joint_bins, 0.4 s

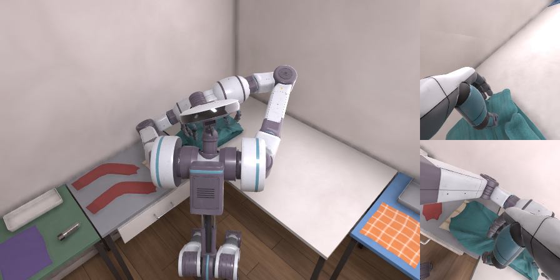R joints 143 20 -86 135 88 -75 71, 391 135 262, -14 -16 -98, 66 72 -21, 40, tips 22 27 153, 30 88 155, 6 88 154. L joints 98 29 -66 103 65 -67 10, 740 -76 99, 2 -3 -100, -55 83 -4, 50, tips 21 -23 153, 30 -93 155, 6 -93 155. Torso joints 369. Base. Camera -788 -133 1292, 74 10 -66, 9 -99 -5

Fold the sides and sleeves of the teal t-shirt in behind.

128 128 128 128 128 128 128 87 128 128 128 128 128 128 128 128 128 129 125 128 124 130 128 124 107 128 128 128 128 128 128 128 128 128 128 128 128 128
